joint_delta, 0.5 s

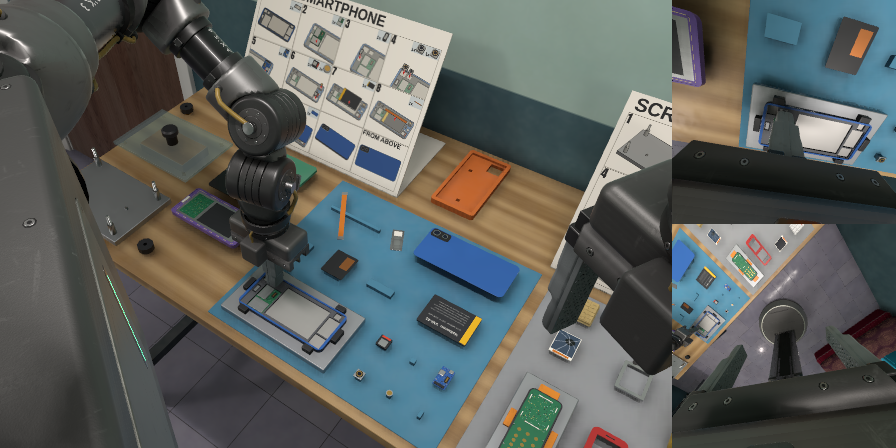R joints 129 17 -85 120 -84 40 -163, 375 -95 482, 0 0 -100, 0 -100 0, 110. L joints 78 65 -123 120 -52 -25 -12, 324 411 38, 0 0 -100, 49 -87 0, 0. Torso joints 830. Base. Camera 162 -170 787, 29 62 -73, 90 -43 -1

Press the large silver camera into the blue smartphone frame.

R502500501499499502499500 L516345508534443482697520 T499 B500500500
